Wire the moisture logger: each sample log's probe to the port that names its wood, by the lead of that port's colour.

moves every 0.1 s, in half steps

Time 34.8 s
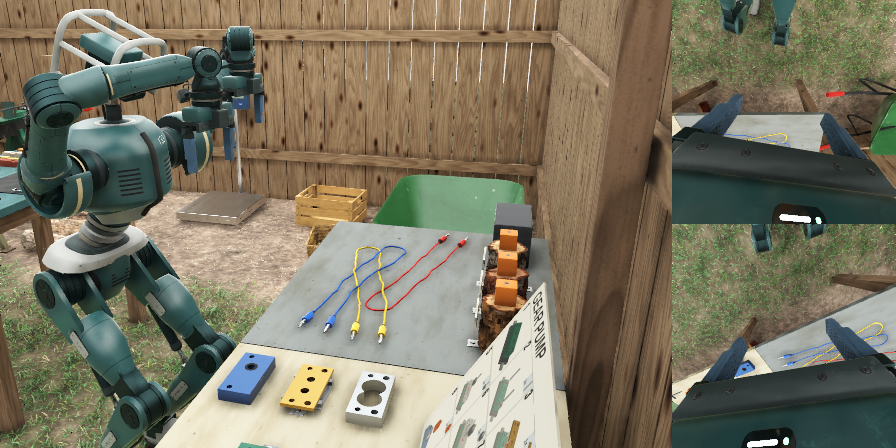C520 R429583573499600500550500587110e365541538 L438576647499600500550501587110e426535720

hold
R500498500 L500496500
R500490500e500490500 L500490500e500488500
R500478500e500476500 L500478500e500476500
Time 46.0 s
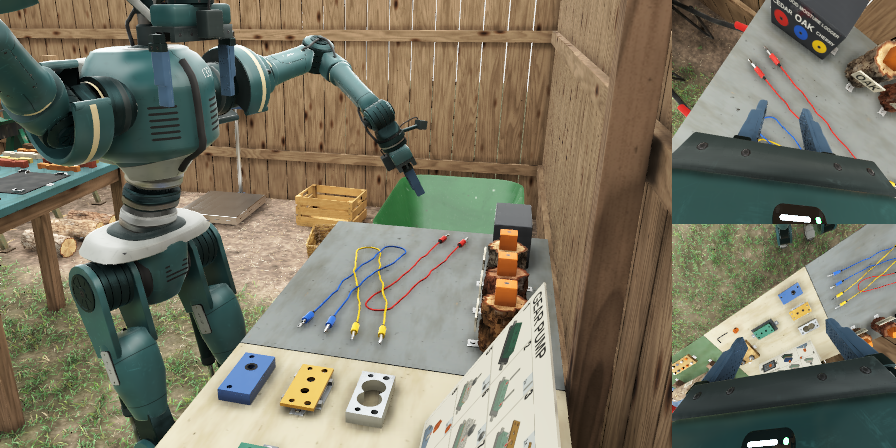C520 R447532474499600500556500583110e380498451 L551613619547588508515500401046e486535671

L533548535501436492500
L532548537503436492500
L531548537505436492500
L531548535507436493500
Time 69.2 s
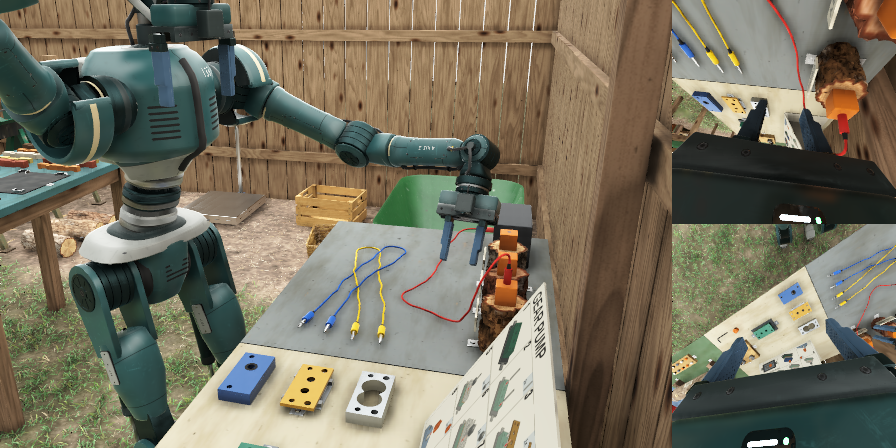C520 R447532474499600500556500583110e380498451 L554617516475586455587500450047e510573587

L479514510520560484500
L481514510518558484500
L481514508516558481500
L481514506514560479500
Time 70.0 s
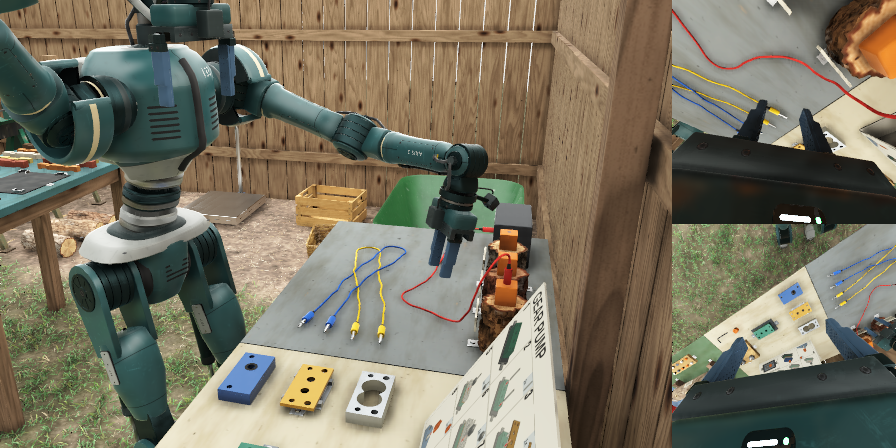C520 R447532474499600500556500583110e380498451 L546623519483598497516500401047e509569579

L486514501500560476500e499530528
L486514499498558476500
L486514499494558475500
L486512499492558477500
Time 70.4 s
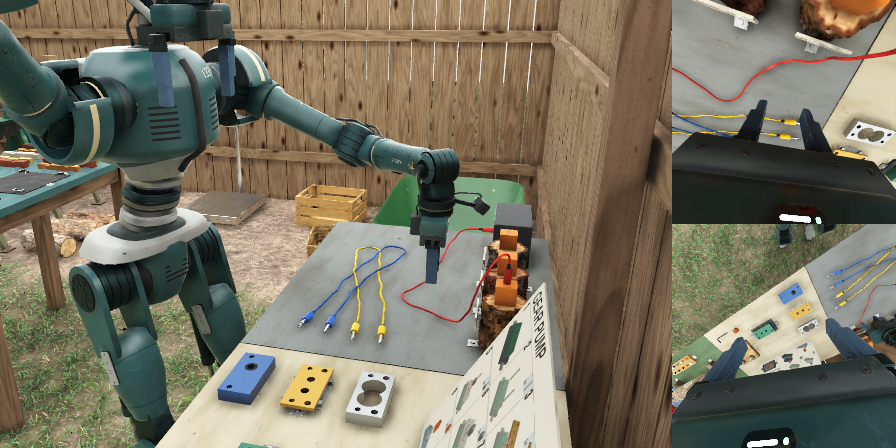C520 R447532474499600500556500583110e380498451 L543626519501600500472500404047e509575586

L486512499490558479500
L484512494488560481500
L482512494486560481500
L482512494484558482500
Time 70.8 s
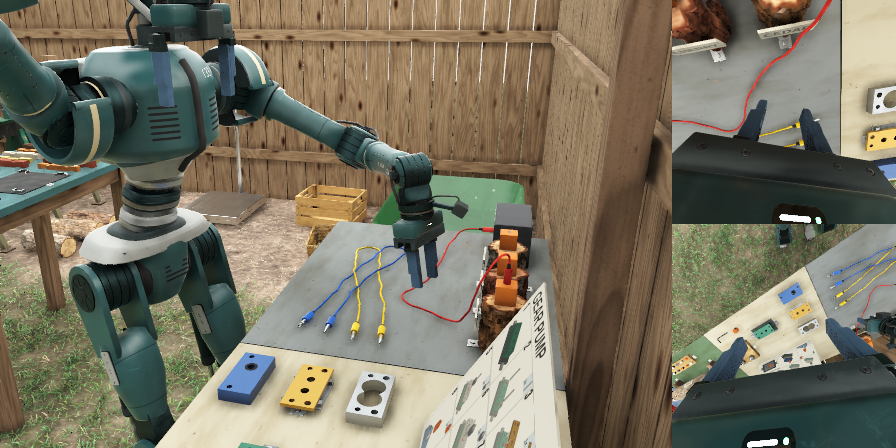C520 R447532474499600500556500583110e380498451 L540628518515598487433500425047e510578597

L482512494481558484500
L481512492481560488500
L479510492479560490500
L477510492477558492500
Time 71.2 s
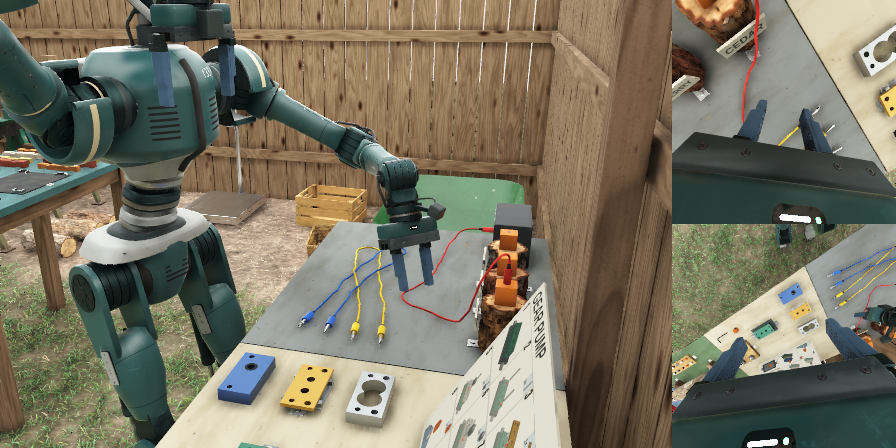C520 R447532474499600500556500583110e380498451 L535631517514593466408500461047e510581607

L475510491477558494500
L473510493476560498500
L466516495478556500500
L456530496482546500500
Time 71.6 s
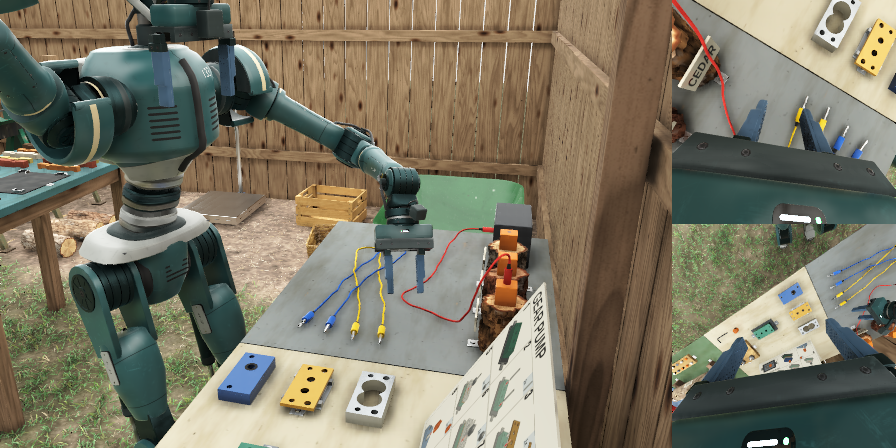C520 R447532474499600500556500583110e380498451 L530632515501586449400500498047e508583615

L452538497488532501500
L458536498
L472526499
hold
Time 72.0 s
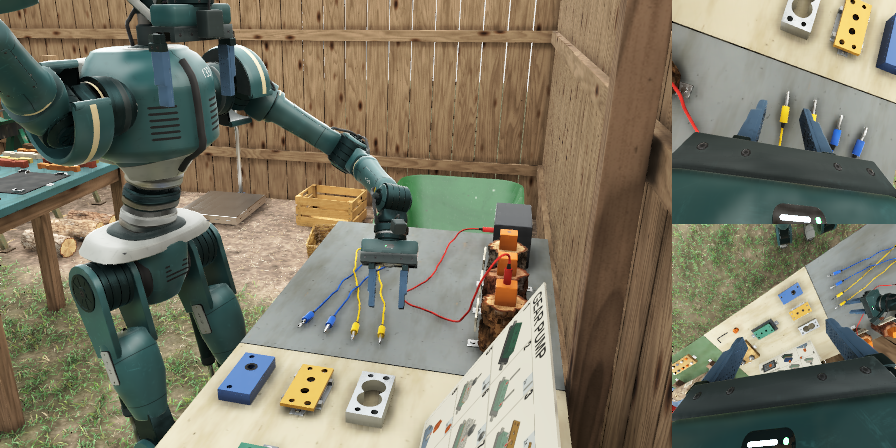C520 R447532474499600500556500583110e380498451 L521640515491582444401500517047e505587617

hold
hold
L500500500
L500504500500500500485
L498518502
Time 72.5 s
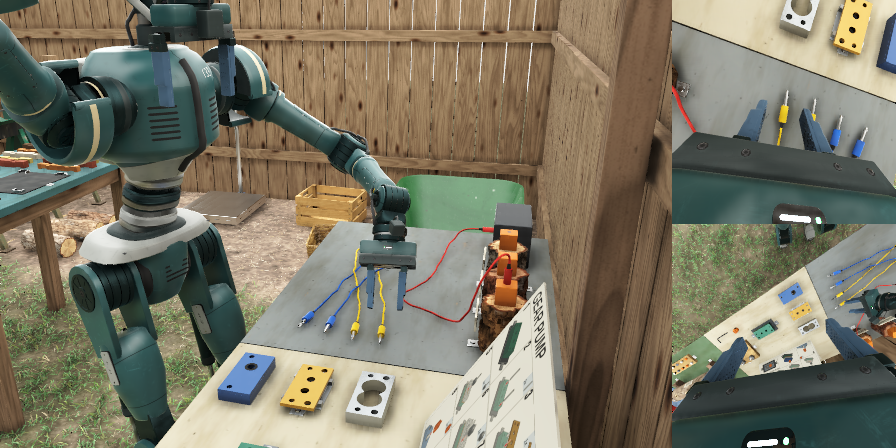C520 R447532474499600500556500583110e380498451 L521640515491582444401500516047e505587617

L496534504
L494546503498498500500
L494550501
L496542502
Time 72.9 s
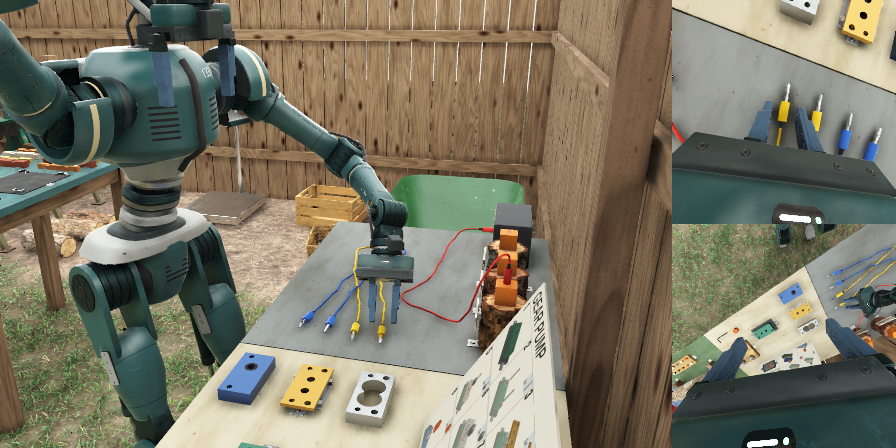C520 R447532474499600500556500583110e380498451 L519649515491582443401500515032e503590617

L500528500
L500516502
hold
L500500500
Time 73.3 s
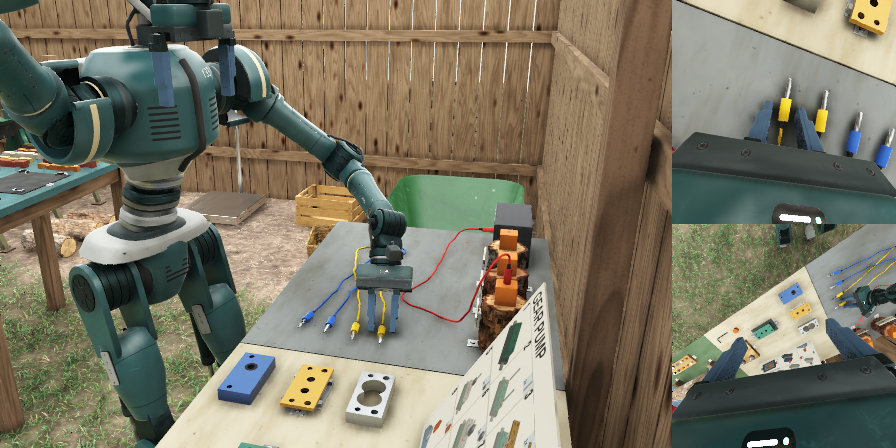C520 R447532474499600500556500583110e380498451 L519653515491582443401500515032e502592616

hold
hold
hold
L500498498
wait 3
L500500500500500500468
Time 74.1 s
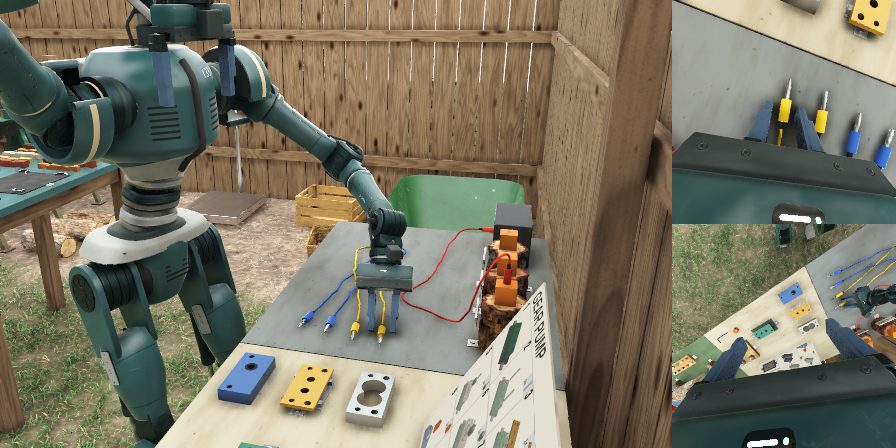C520 R447532474499600500556500583110e380498451 L519653515491582443401500515031e502592616

hold
hold
hold
hold
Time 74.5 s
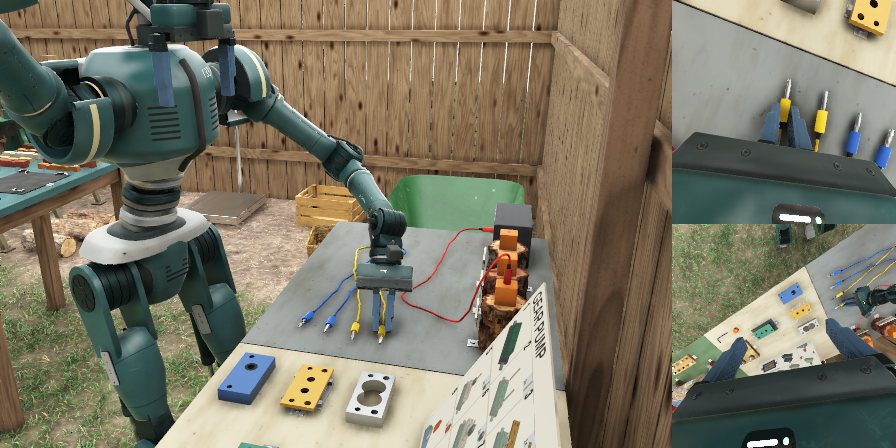C520 R447532474499600500556500583110e380498451 L519653515492582443401500515012e502592616

hold
L500486500
L500464500
L509444515500494500500
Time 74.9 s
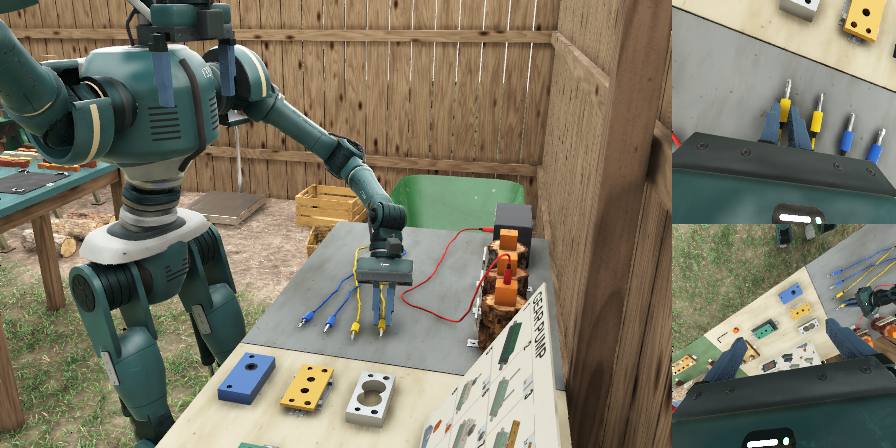C520 R447532474499600500556500583110e380498451 L519648515492582443401501515012e503591617

L520434538500482500500
L538444566500470500500
L551472593500460502500
L558494608500454502500
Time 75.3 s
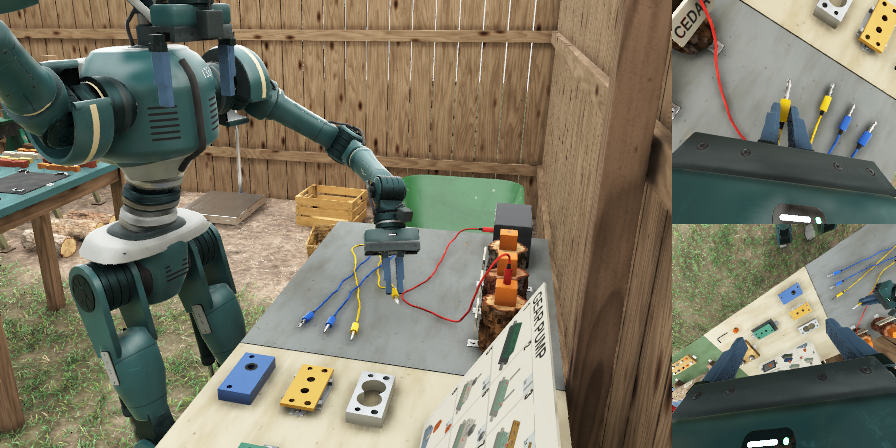C520 R447532474499600500556500583110e380498451 L527639528503582443400500495012e503585631

L561500613500450500500
L561500613500450500500
L561500613500450500500
L559500614500450500500
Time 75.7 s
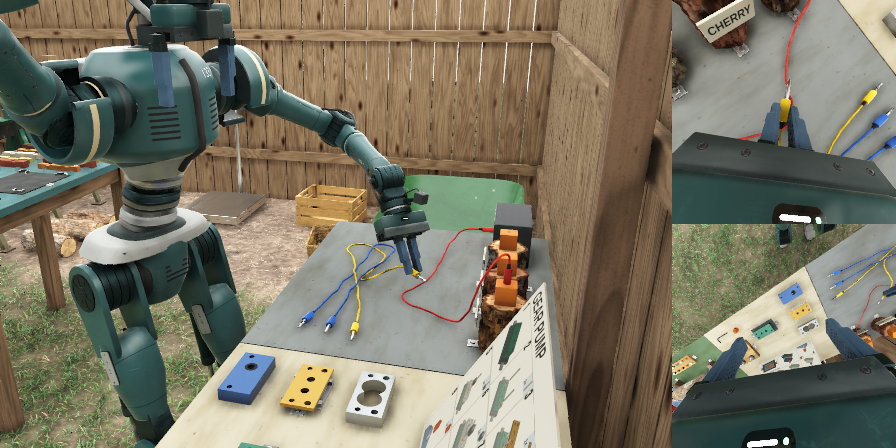C520 R447532474499600500556500583110e380498451 L540639553523582447409500459012e498577649

L559498614500450500500
L559498614500450500500
L559498614500450500500
L559500616500450500500
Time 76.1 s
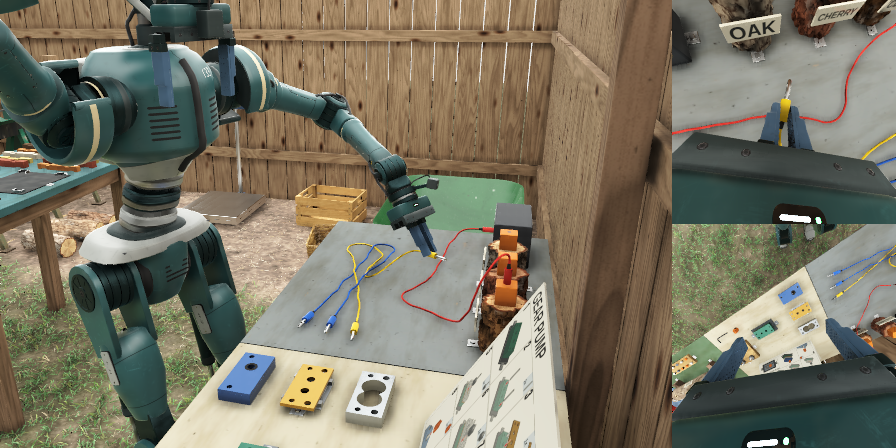C520 R447532474499600500556500583110e380498451 L554638580543582461433500426012e493568660

L559500618500450500500
L559498618500452500500
L557498616502452500500
L559508594502458500500
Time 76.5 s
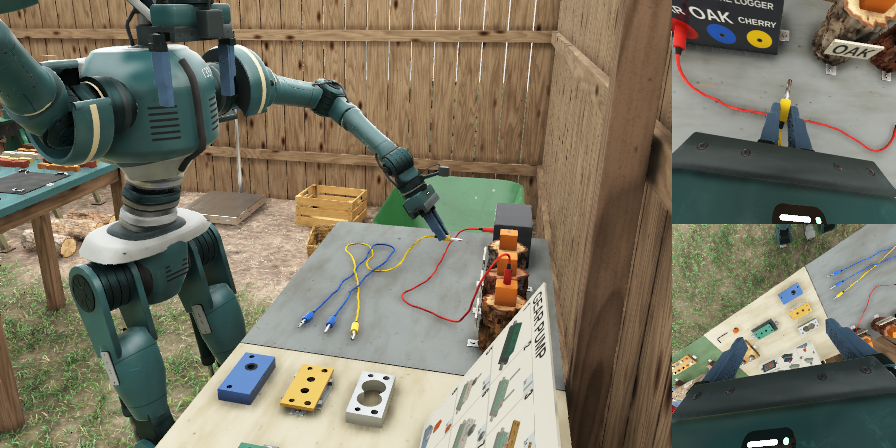C520 R447532474499600500556500583110e380498451 L566638605553582479463500407012e491560666

L565520557500472500500
L560528520500484500500
L548528499
L529520491
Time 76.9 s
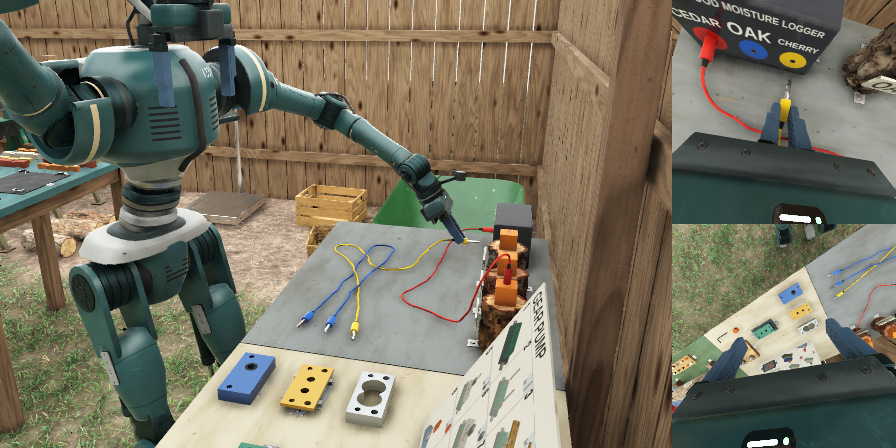C520 R448532474499600500556500583110e380498451 L578643610555582484473500404012e493568661

L513508493
hold
hold
L512504497
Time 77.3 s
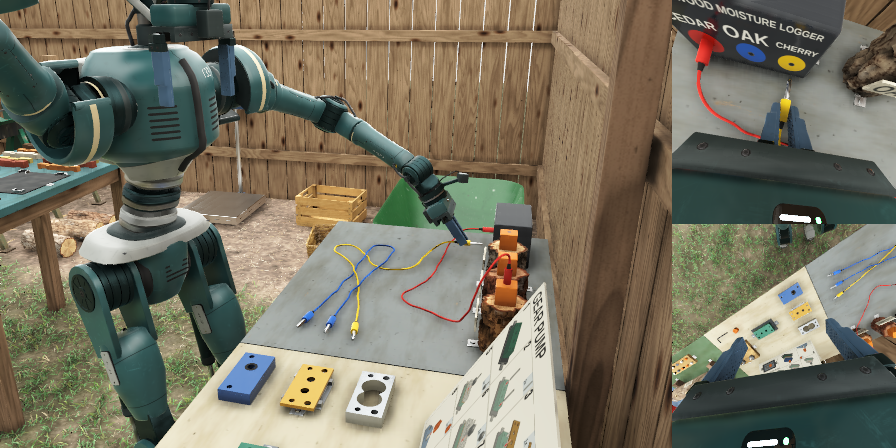C520 R447532474499600500556500583110e380498451 L579644609555582484472500404012e493570660

L527506495500502500500
L529504493
L523500492
L517498494
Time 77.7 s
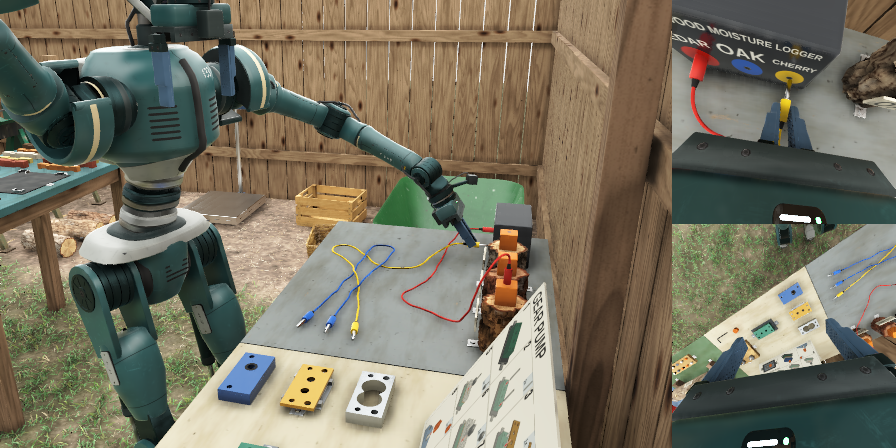C520 R447532474499600500556500583110e380498451 L584645608555582484472500404012e495573656

L515500495
hold
L504500496
hold
hold
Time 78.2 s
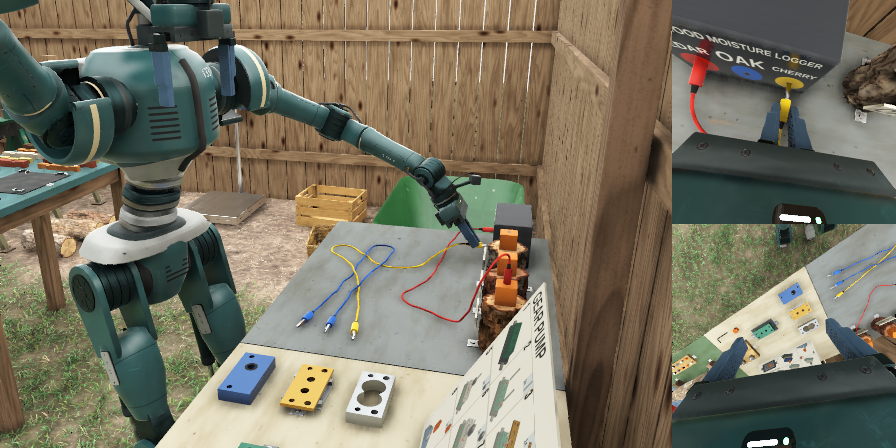C520 R447532474499600500556500583110e380498451 L586645608555582484472501404012e496574654

L511500495
L521498492
L527498491
L527498489
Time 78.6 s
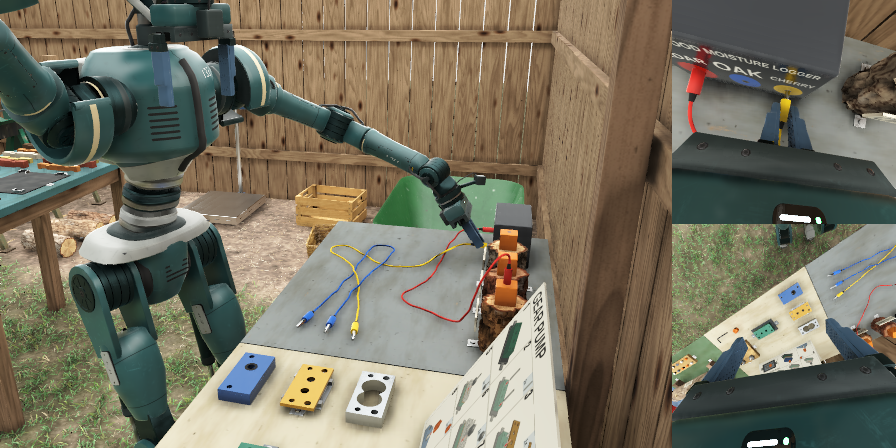C520 R447532474499600500556500583110e380498451 L589645607555582485472500404012e498576651

L529498489
L529500489
L521500492
hold
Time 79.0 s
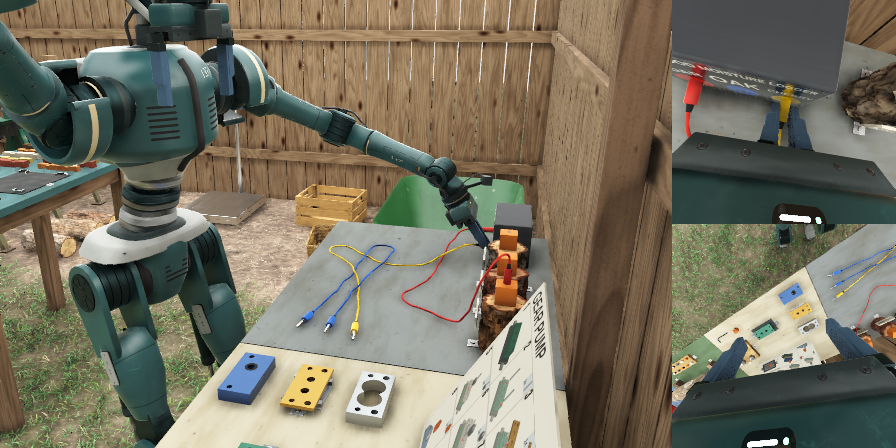C520 R447532474500600500556500583110e380498451 L592645606554583485472501404013e499577647

hold
L521498492
L523498492
hold
L521498492
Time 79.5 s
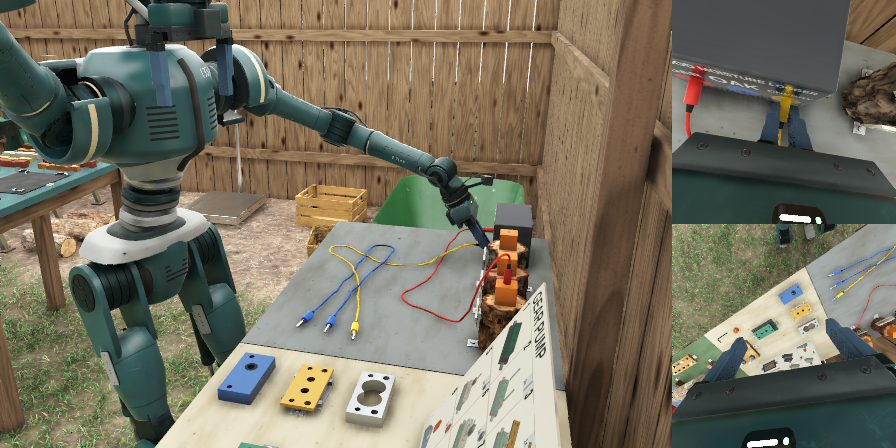C520 R447532475500600500556500583110e380498451 L592645606553583485472501404013e500577647

L511498495
L500498500
L498498500
hold
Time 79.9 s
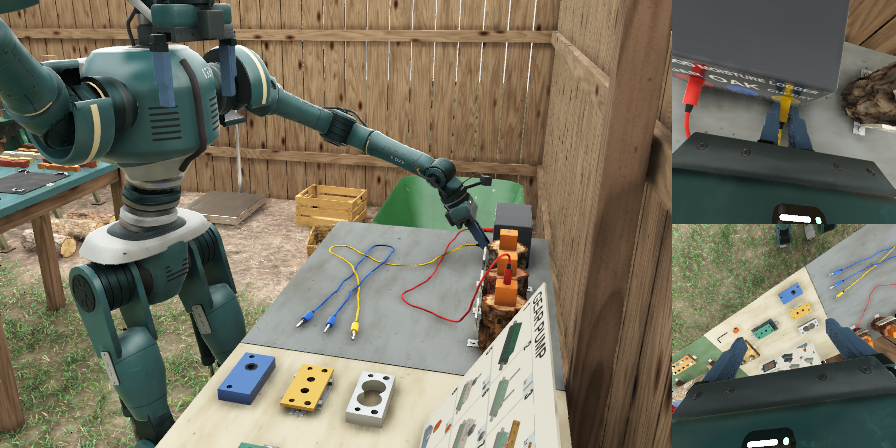C520 R448532474499600500557500582110e380498451 L592645606554582485472501404013e499577649

L500498498
hold
L500498498498502500534
hold
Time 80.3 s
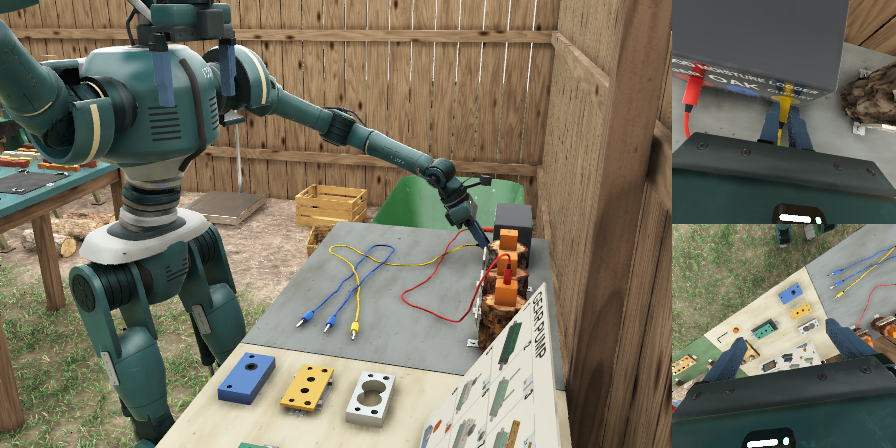C520 R448532474499600500556500583110e380498451 L592645606555582484472500404018e499577649

hold
hold
hold
hold
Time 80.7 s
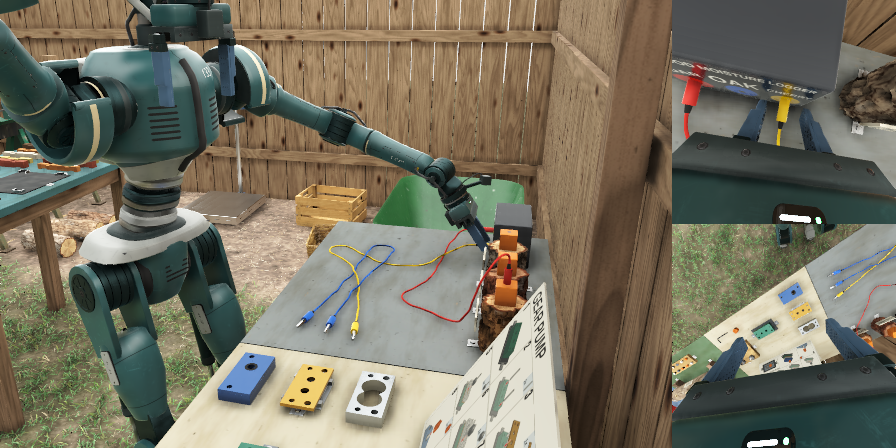C520 R447532474499600500556500583110e380498451 L592645606555582483471500404047e499577649

L498496502
L485480507
L471462507
L449450491500510500500
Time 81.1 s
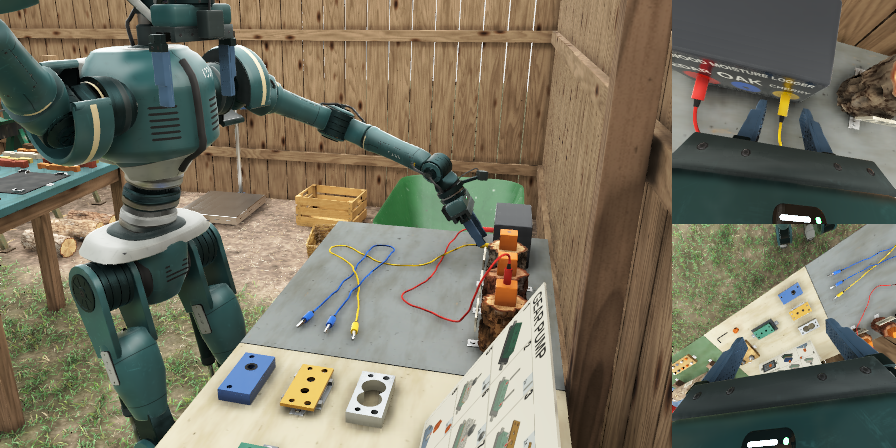C520 R448532474499600500556500583110e380498451 L589640607555582483471500404047e497573653

L429450467500520500500
L420468436500534500500e489458533
L418490410500544500500
L417500399500548500500
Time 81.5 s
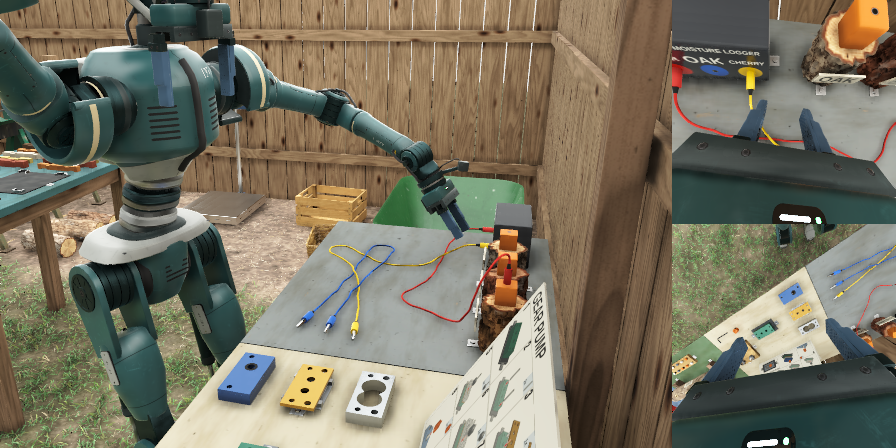C520 R447532474499600500556500583110e380498451 L573633594550582471450500413047e495566660

L415502399500550500500
L415500399500550500500
L415500399500548502500
L415500401500548502500
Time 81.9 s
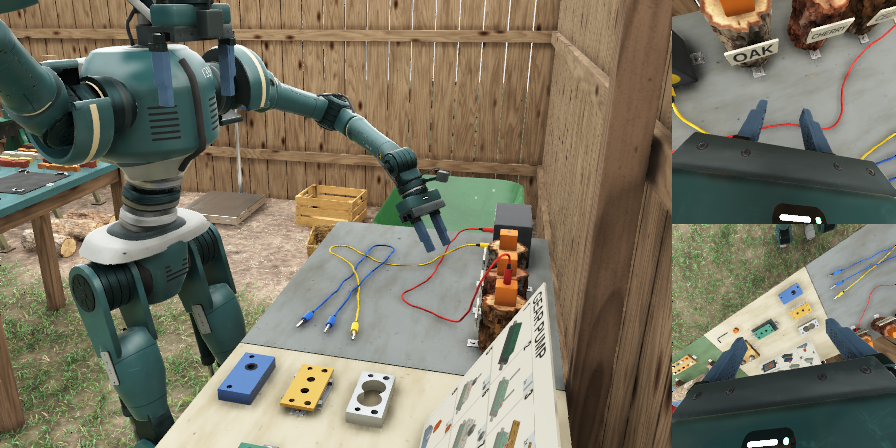C520 R447532474499600500556500583110e380498451 L557633575539582458426501433047e495569658

L415498401500548500500
L413498401500548500500
L415498403500550500500
L415500405500550500500
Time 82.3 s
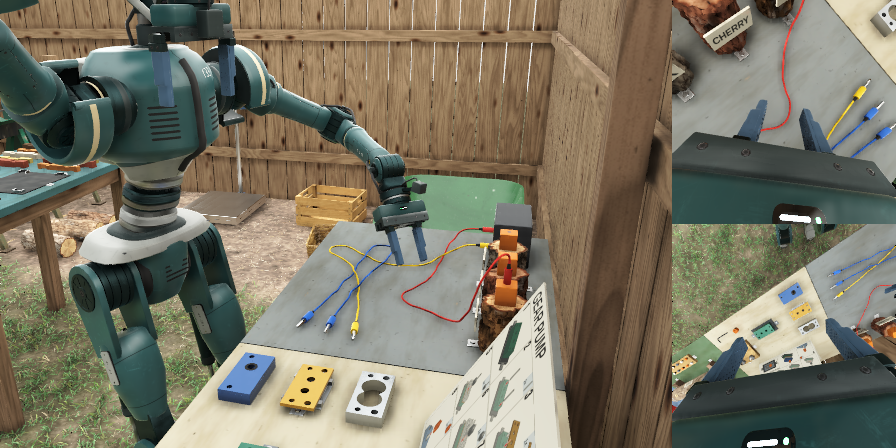C520 R447532474499600500556500583110e380498451 L536633552519582446405501468047e498576650

L415500405500548502500e520530440
L413500405500548502500
L417502407500546500500
L424516416500538500500
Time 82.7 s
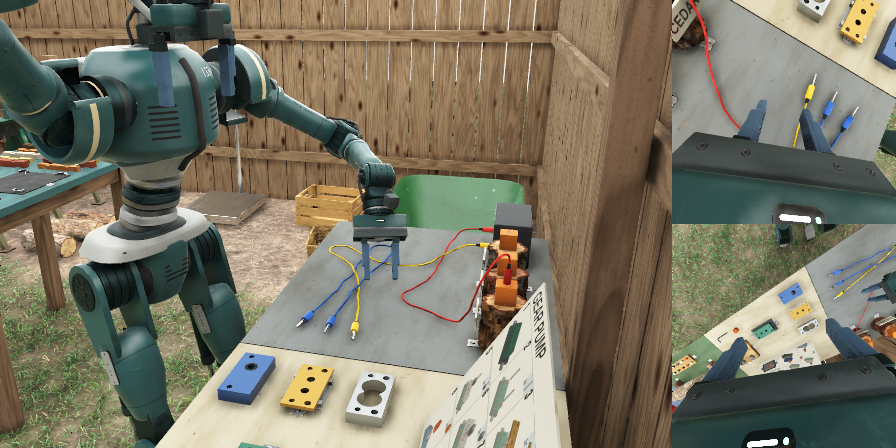C520 R447532474499600500556500583110e380498451 L518633531498582443400500503047e502583635

L435528427500526500500
L453534447500514500500
L473530467
L489518487
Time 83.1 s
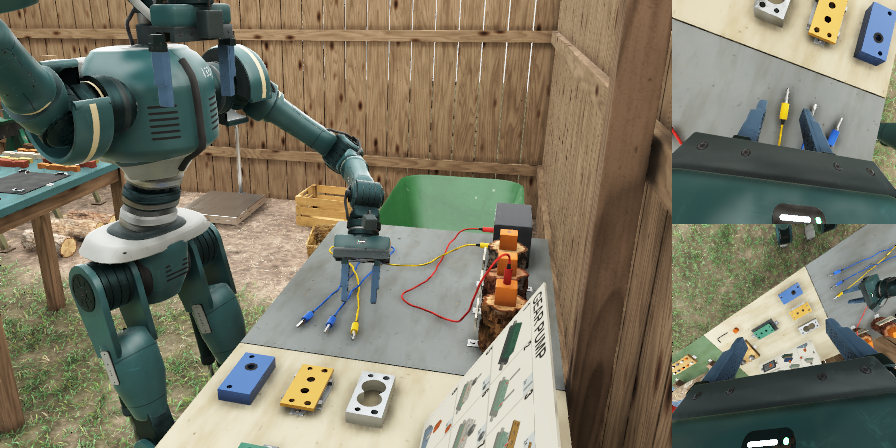C520 R447532474499600500556500583110e380498451 L508639520491582444401500516047e502590624

hold
hold
L500500500
hold
L500510500500498500485
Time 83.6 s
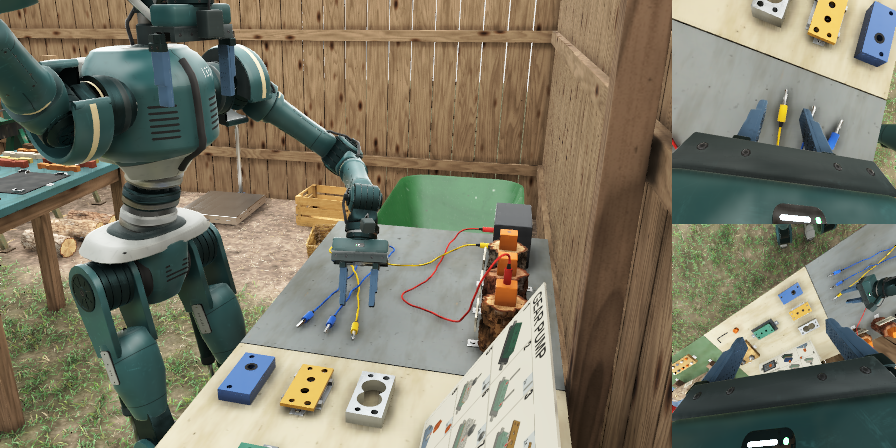C520 R447532474499600500556500583110e380498451 L507640519491582444401500515047e501590624

L498526502
L496542502500496500500
L494550501500496500500
L496546502498496500500
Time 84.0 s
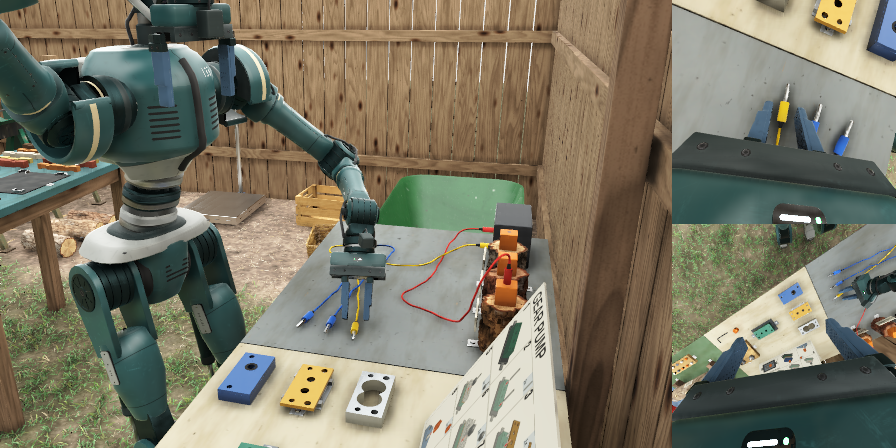C520 R447532474499600500556500583110e380498451 L506650519493582443401500513032e499593623

L498536502
L500522500
hold
L500502500
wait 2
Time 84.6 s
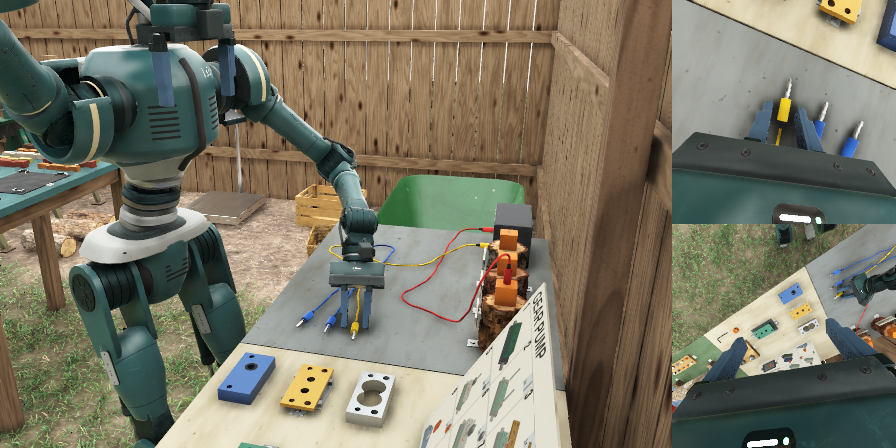C520 R447532474499600500556500583110e380498451 L506653519493582443401500512032e498595623

L500502500502500500469
hold
hold
hold
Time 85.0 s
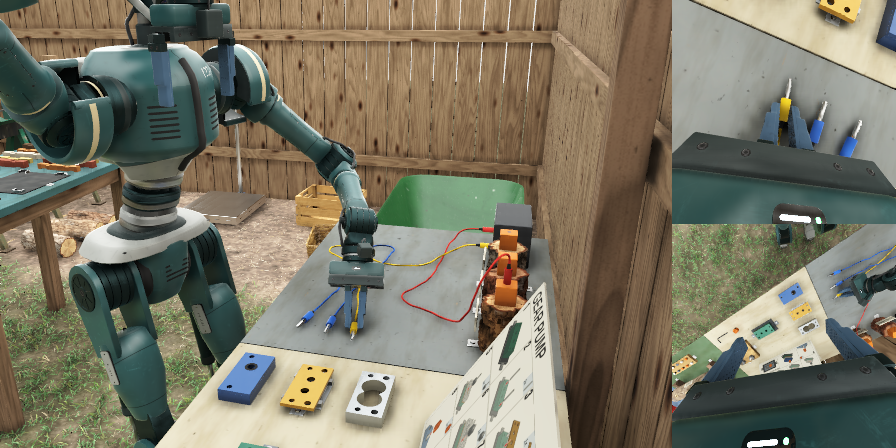C520 R447532474499600500556500583110e380498451 L506653519493582443401500512013e498595623

hold
hold
L502488500
L502466500
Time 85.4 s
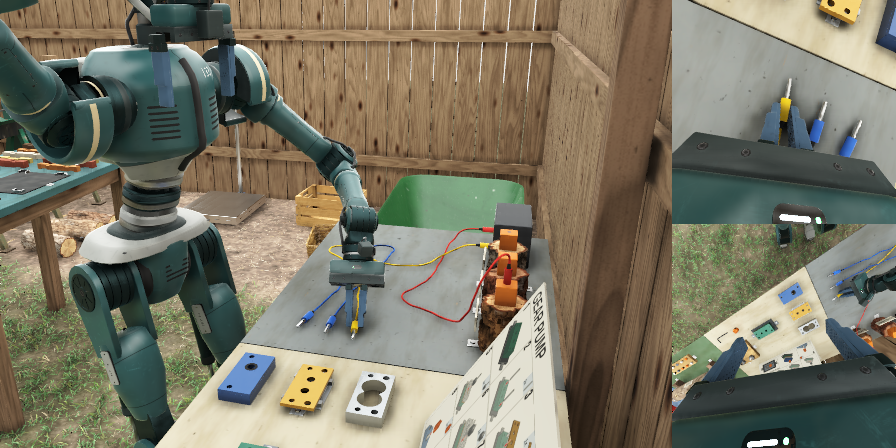C520 R447532474499600500556500583110e380498451 L506652519493582443401500512012e498594623

L504436500502502500500
L510410503508506499500
L527412509520516496500
L549434515537528492500
